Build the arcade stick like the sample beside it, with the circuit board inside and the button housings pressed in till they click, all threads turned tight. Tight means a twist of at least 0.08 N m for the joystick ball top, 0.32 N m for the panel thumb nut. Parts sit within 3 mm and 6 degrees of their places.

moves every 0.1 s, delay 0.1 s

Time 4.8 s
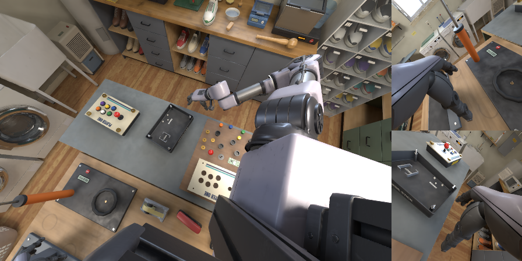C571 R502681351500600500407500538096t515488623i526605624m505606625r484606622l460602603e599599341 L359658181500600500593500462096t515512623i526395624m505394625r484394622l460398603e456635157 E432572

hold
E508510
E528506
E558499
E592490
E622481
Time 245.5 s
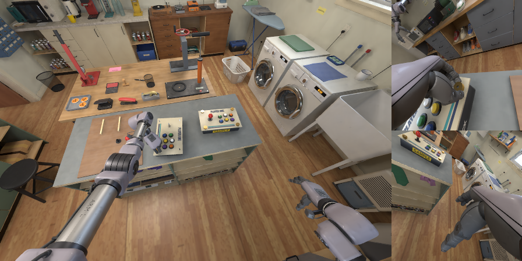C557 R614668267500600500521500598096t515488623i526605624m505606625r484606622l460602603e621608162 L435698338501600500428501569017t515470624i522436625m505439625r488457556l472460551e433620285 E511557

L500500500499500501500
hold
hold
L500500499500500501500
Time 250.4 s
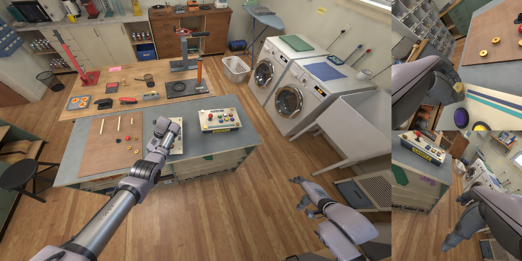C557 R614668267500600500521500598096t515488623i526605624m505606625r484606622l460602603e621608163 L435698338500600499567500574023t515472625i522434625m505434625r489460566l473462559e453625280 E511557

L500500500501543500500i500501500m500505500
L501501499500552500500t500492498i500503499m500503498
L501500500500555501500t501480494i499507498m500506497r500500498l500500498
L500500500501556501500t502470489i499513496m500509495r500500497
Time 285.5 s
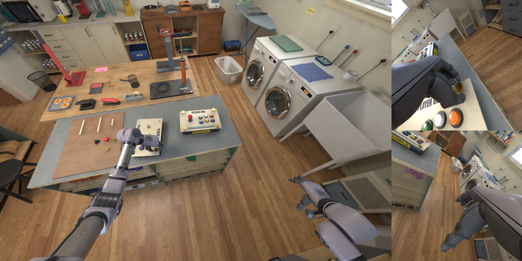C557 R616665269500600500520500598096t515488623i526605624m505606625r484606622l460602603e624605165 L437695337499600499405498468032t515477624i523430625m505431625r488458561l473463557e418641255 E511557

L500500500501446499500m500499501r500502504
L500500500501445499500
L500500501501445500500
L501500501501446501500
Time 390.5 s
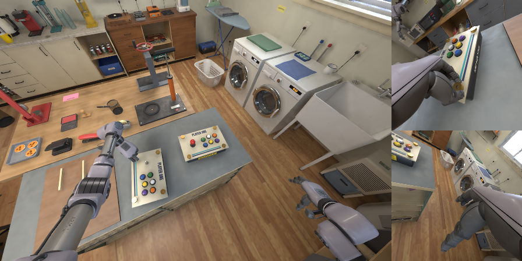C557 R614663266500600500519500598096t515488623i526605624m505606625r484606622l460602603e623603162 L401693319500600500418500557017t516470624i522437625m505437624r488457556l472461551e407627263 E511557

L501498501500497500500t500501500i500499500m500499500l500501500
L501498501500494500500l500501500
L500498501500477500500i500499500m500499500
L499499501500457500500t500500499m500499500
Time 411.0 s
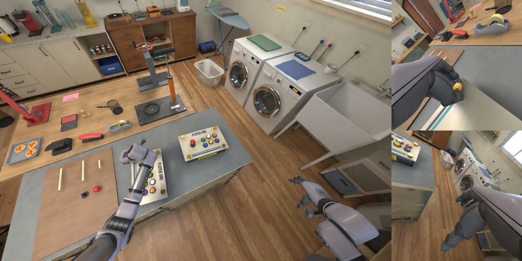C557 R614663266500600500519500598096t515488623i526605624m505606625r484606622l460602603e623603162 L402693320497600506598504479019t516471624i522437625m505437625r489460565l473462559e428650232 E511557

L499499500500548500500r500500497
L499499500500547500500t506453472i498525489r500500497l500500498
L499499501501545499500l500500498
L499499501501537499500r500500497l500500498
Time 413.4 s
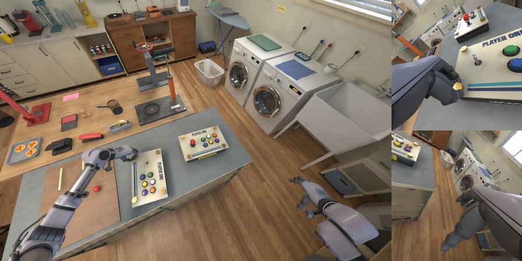C557 R614663266500600500519500598096t515488623i526605624m505606625r484606622l460602603e623603162 L401693319506600498427503432016t516469624i522437625m505437624r488458556l472460551e381629225 E511557

L500499502500519499500
L500499502500519499500
L501499502499519500500
L501499502499520500500
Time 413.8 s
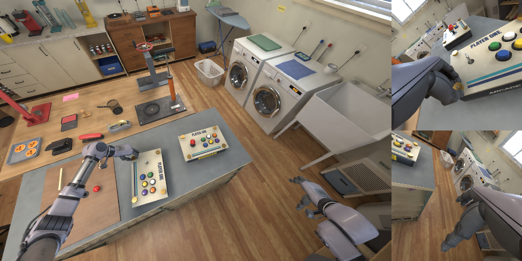C557 R614663266500600500519500598096t515488623i526605624m505606625r484606622l460602603e623603162 L401693319506600497411504455016t516468624i522437625m505437624r488458556l472460551e384629233 E511557

L501499502500520499500
L501499502500519499500
L501499502500519500500
L501499501499520500500
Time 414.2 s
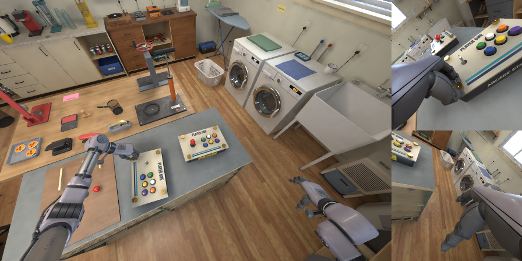C557 R614663266500600500519500598096t515488623i526605624m505606625r484606622l460602603e623603162 L401693319505600495401504484016t518468624i522437625m505438624r488458556l472460551e391630244 E511557

L501499501499520500500
L501499501499519500500i498526488r500499500l500499500
L501499500500519500500
L501499500500520500500
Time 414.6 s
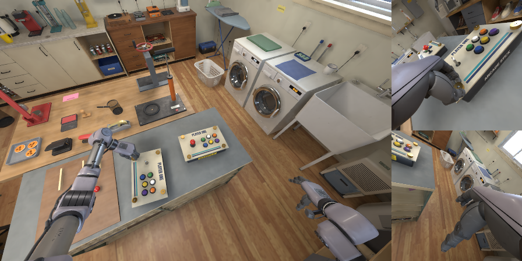C557 R614663266500600500519500598096t515488623i526605624m505606625r484606622l460602603e623603162 L401693320503600494400504508015t520468624i522437625m505439624r488457556l472460551e396629252 E511557

L501499500499519500500t500454473m500522488
L501499499499515500500
L500499499499510500500
L500499499500508500500
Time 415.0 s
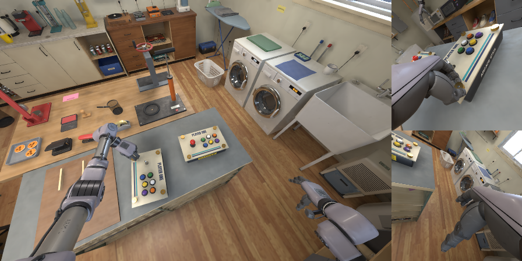C557 R614663267500600500519500598096t515488623i526605624m505606625r484606622l460602603e623603162 L401693320502600493405504532015t521468624i522437625m505439624r488457556l472459551e403626261 E511557

L500499500500507500500
L500499500500507500500t498454473
L501499501500508500500
L501500501500512500500
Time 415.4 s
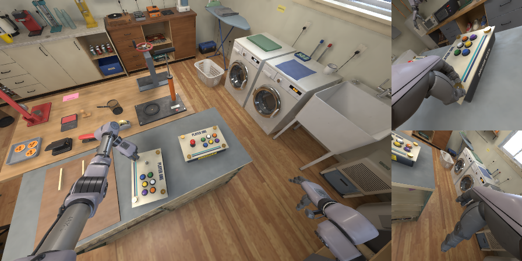C557 R614663266500600500519500598096t515488623i526605624m505606625r484606622l460602603e623603162 L401693319501600493409504542014t520468624i522438624m505438624r488457556l472459551e406625264 E511557

L501499502500515500500
L501499502500511500500t498455473i498523489m500523487
hold
hold
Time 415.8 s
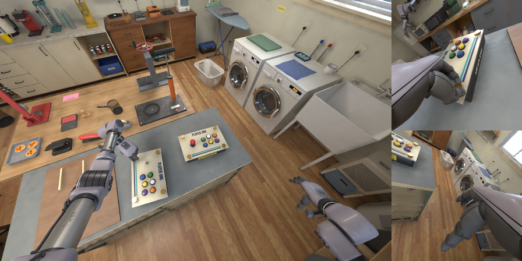C557 R614663266500600500519500598096t515488623i526605624m505606625r484606622l460602603e623603162 L401693319501600492416505554014t520467624i522438624m505438624r488457556l472459551e410623269 E511557

L500500500500500500500t496455473
hold
hold
L501500501
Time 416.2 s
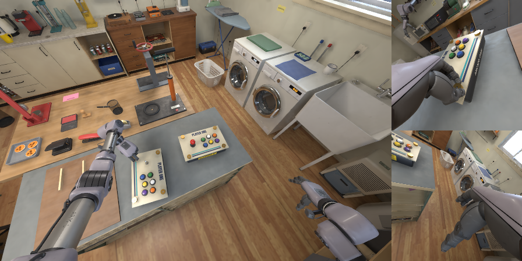C557 R614663266500600500519500598096t515488623i526605624m505606625r484606622l460602603e623603162 L401693319501600492415505553014t519467624i522439624m505438625r488457556l472459551e409623268 E511557

Lt497461480i498520492m500521489
L502499502t497482494i499509497m500510496
L502499503t500501500i500499500m500501500
Lm500499500
L501499502501502500500
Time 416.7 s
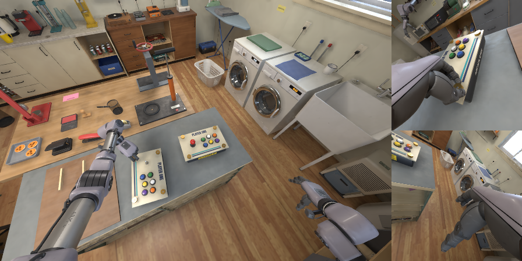C557 R614663266500600500519500598096t515488623i526605624m505606625r484606622l460602603e623603162 L401693319501600492415505553016t520469624i522438625m505437625r488457556l472459551e410623269 E511557

L501500501501501500500t498500500i500500499m500499500
Lt498501500i500499500m500498500
Lt497506500i501494500m500494500r500501502l500501502
Lt495508500i501491501m500493500r500502506l501502505
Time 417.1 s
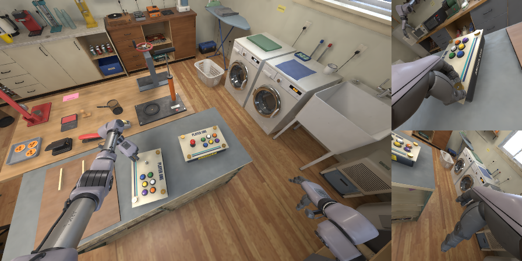C557 R614663266500600500519500598096t515488623i526605624m505606625r484606622l460602603e623603162 L401693319500600493416504554020t520471624i522436624m505435625r488457556l472459551e410623269 E511557

Lt495508499m500496500r500503507l501502506
Lt497503500i500497500r500502506l500502505
Lt499499500i500501500r500501504l500501503
Li500503500r500500503l500501502
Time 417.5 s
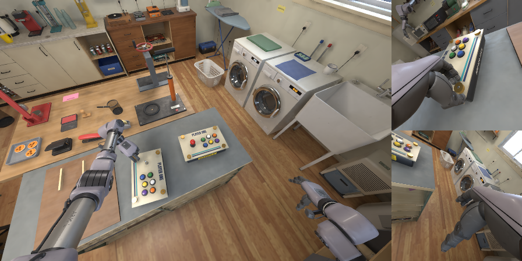C557 R614663266500600500519500598096t515488623i526605624m505606625r484606622l460602603e623603162 L402693320501600493416504554036t515479624i523427625m505429625r489460563l473462557e410623269 E511557

Lt500499500i500500501l500500502
L499500500503500501500i500499500l500500501
L499499499507497501500t500495500i500501500m500502500
L500499498506484501500t500501500m500500501
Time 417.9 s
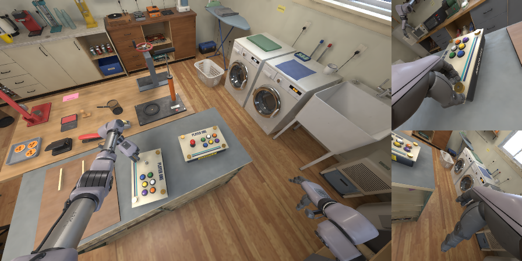C557 R614663267500600500519500598096t515488623i526605624m505606625r484606622l460602603e623603162 L401693320500600495416503554033t515477624i523428626m505430625r489460566l473462559e409624267 E511557

L500500499503468500500t500498500m500501500
L500500500501458499500t500501500m500499500
L500500499500456499500
L500500499500455499500
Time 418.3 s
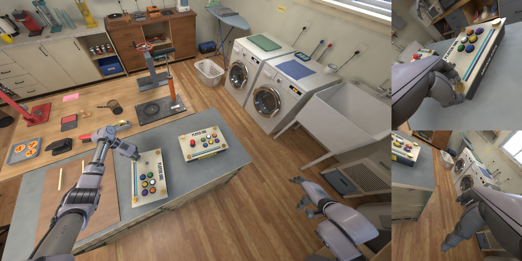C557 R614663267500600500519500598096t515488623i526605624m505606625r484606622l460602603e623603162 L401693320499600500402499519030t515476624i523430625m505430625r489460566l473462559e397630252 E511557

L500500500500455499500
L500500500499455496500
L500500500498457493500
L499500500499470494500m500501500
